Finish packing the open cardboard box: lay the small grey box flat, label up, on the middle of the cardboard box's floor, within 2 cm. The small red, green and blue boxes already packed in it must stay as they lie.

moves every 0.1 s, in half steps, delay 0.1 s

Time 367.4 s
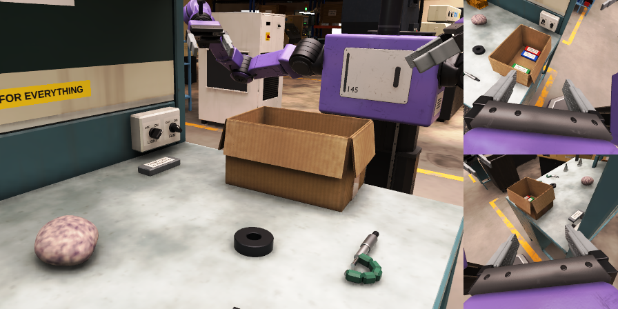C518 R488517537529549418406500466094e513538638 L591516452422558521526500597094e712502466

hold
R503502495
R509506484501502498500
R520514465502504497500
R530522445502506494500
R539530422505510493500
R543534405507514490500
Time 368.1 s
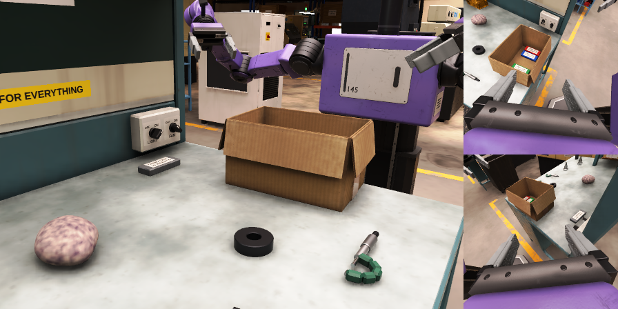C518 R491519532529550418405502468094e512538637 L591516452422559521526500597094e712502466

R540536393511518491500
R533538388513522492500
R520540386517524493500
R510542387519526494500
R496544386523528495500
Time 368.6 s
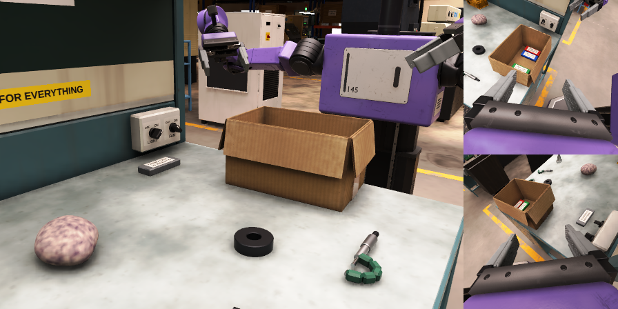C518 R499527509521555419402510482094e504527630 L591516452422559521525500597094e712502466

R483548387524530497500
R470550390526530499500
R461554393526532501497
R453554397526532504500
R448554401527532507494
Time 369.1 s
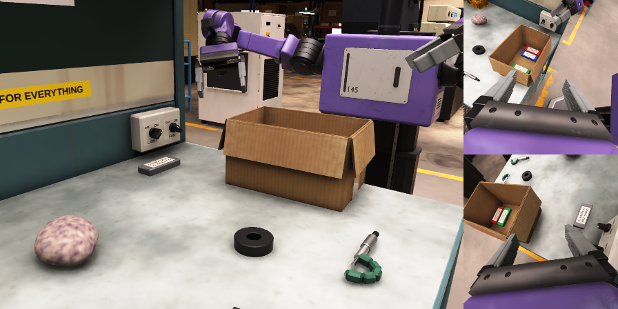C518 R495538484506570429401514506091e496505607 L591516452422559520525500597094e712502466

R443554408527534507500
R441554414527536507494
R438552421524536507500
R436550432523536506497
R430552450519538504500
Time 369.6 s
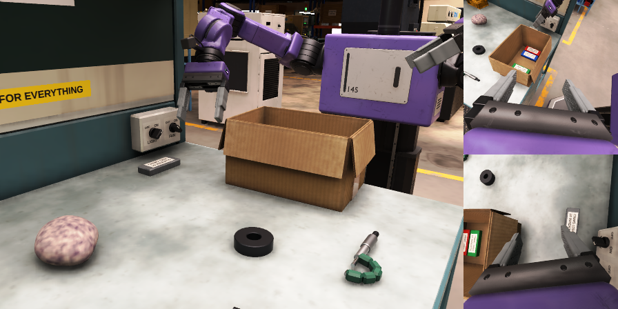C518 R481552462485584448407505536076e499495570 L591516451422559520525500597094e712502466

R423554470519540501500
R420554492516538499500
R420550512512532497500
R434542524510524497500
R451530527505516496500
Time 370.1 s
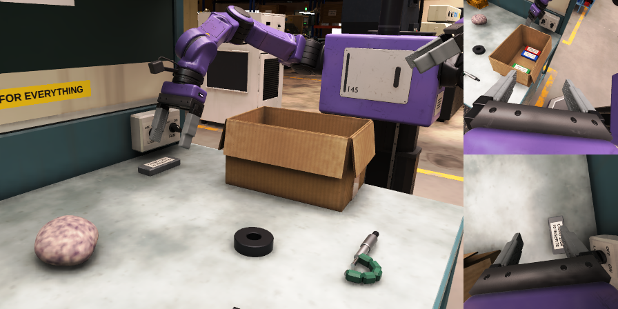C518 R464564458474590466420500560076e503501556 L591516451422559521525500597094e712502466

R472518519
R486506510501504498500
hold
hold
hold
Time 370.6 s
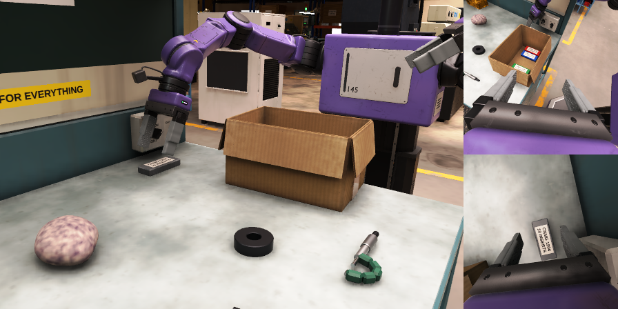C518 R459567461474591469423500564076e502502555 L591516452422559521526500597094e712502466

R500502500
R496510495
R491522491501500498500
R488534486
R488542486503500500500
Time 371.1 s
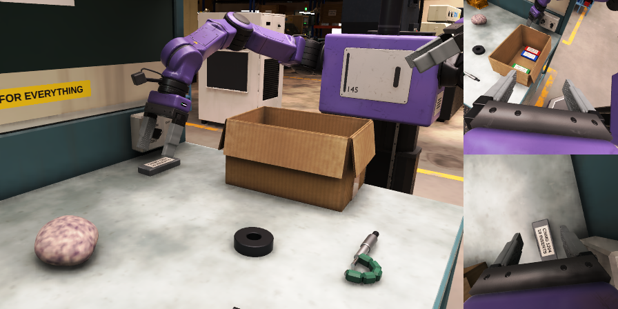C518 R458568460474592469423500564076e502504554 L591516452422559521526500597094e712502466

R491540489
R493530493
R497516498
hold
hold
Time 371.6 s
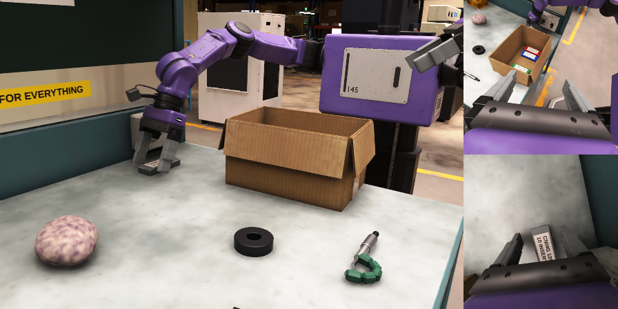C518 R456576458475592470423500564076e504509549 L591516451422559521526500597094e712502466

R500500500500500500460
hold
hold
hold
hold
